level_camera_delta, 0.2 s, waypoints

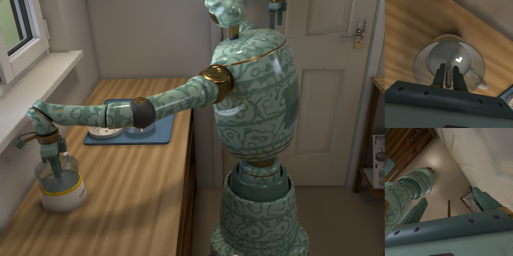R 385 546 1954, 0 100 0, 47 0 88, 110. L -466 735 1051, 1 100 0, -19 0 98, 19. Base. Camera 1651, -2 49 87, 100 5 0

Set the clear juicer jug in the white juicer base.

R500500500 L500501500500500500497 B500500500
